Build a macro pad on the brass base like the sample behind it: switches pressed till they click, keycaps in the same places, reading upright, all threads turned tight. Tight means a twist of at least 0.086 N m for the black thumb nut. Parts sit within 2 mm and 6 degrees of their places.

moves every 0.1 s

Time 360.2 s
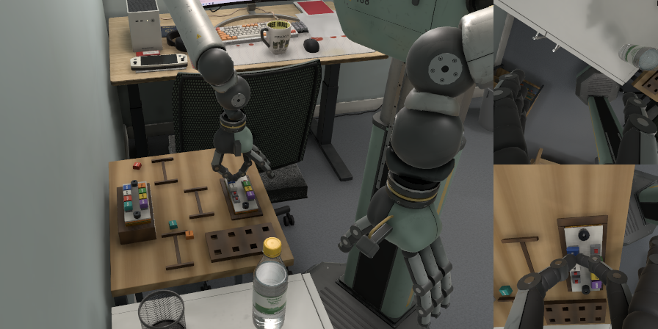C537 R494693490499600500597501524000t500492643i523596635m500507646r477593636e454583540 L551637364500600501434500575126t500576645i523426647m500426647r477426647e616528366

R500493503t500508498i500497502m500485494
R498489508t500509497m500484493r500500501
R497489516499500500500i500496503m500484493r500499501
R497493523t500510496m500483492
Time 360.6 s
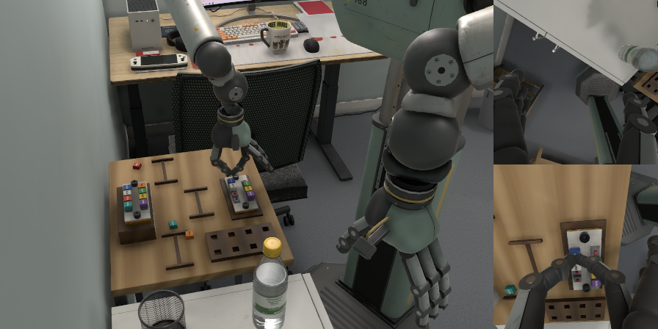C537 R492690493500600500597500524000t500493644i523593636m500505646r477594636e454580544 L550637364500600501434500575126t500576645i523426647m500426647r477426647e616528366

R497497525t500511495i500498501m500482490
R498499515t500512495i500498501m500480490r500499501
R499500506t500513494i500498501m500479489r500498501
R500500500t500510495i500494504m500483491r500494504
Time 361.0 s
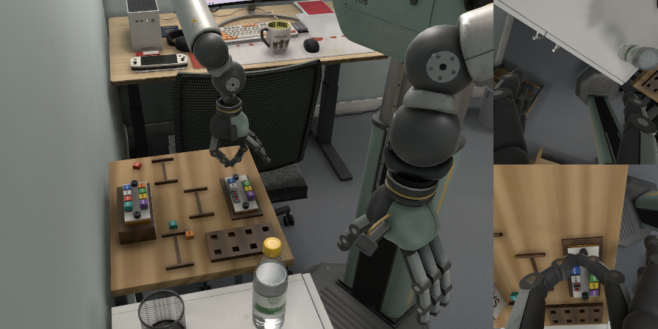C537 R491689499500600500597500524000t500493644i523591638m500505647r477592638e455579552 L551637364500600500434500575126t500576645i523426647m500426647r477426647e616528366

Rt500503498i500493504m500493496r500493504
Rt500500499i500493504m500496498r500493504
Ri500498501m500497498r500498501
R499500496500499500500t500500499i500502499m500498498r500502499
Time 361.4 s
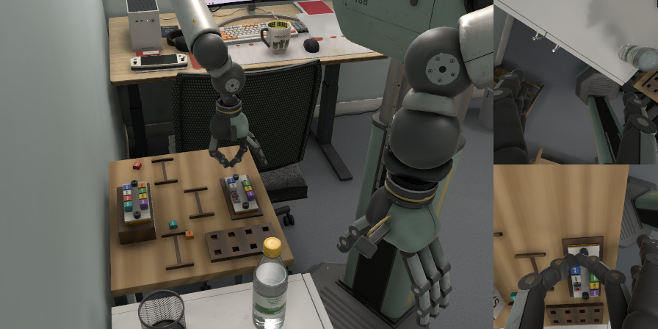C537 R491689499500600500597500524000t500491644i523584642m500505647r477584642e455579552 L551637364500600501434500575126t500576645i523426647m500426647r477426647e616528366

R495501487499498499500t500494500i500509494m500505500r500509494
R489501475497497498500t500488501i500513491m500513501r500513491
R484502464496496498500t500487501i500513491m500515501r500513491
R482503457496495497500m500511500r500510493e496499473
